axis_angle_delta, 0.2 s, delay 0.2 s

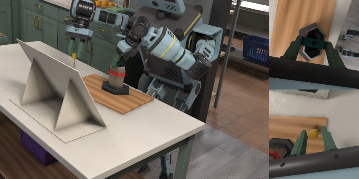R 682 -96 156, 34 11 -93, 25 -97 -2, 34. L 573 74 146, 0 -47 -88, -100 0 0, 55. Camera 1719 972 640, -76 -52 -39, -60 79 11

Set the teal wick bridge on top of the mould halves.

right position: 0.0 0.0 0.0; gripper: 0.0
left position: 0.0 0.0 -0.2; gripper: 6.9
